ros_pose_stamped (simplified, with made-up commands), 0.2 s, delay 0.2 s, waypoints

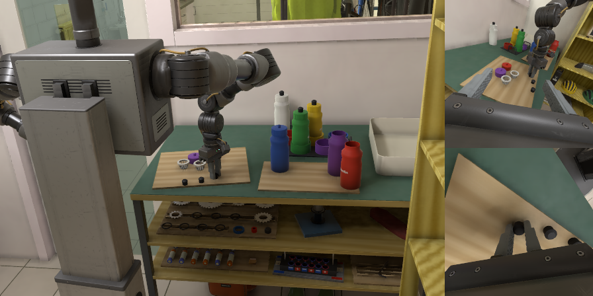R 441 -191 24, -1 -1 -100, -89 45 1, 20. L 379 113 200, 50 -85 -18, -86 -51 -1, 95. Base. Camera -1025 -658 830, 87 26 -41, 25 -97 -7
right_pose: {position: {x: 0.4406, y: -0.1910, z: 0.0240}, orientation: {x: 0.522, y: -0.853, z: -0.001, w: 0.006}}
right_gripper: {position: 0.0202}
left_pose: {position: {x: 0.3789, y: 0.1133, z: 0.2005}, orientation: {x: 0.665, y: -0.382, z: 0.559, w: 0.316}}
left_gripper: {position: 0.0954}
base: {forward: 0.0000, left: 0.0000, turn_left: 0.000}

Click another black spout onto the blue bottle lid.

right_pose: {position: {x: 0.4406, y: -0.1909, z: 0.0339}, orientation: {x: 0.519, y: -0.855, z: -0.003, w: -0.001}}
right_gripper: {position: 0.0004}
left_pose: {position: {x: 0.3790, y: 0.1134, z: 0.2005}, orientation: {x: 0.666, y: -0.380, z: 0.557, w: 0.318}}
base: {forward: 0.0002, left: 0.0000, turn_left: 0.000}
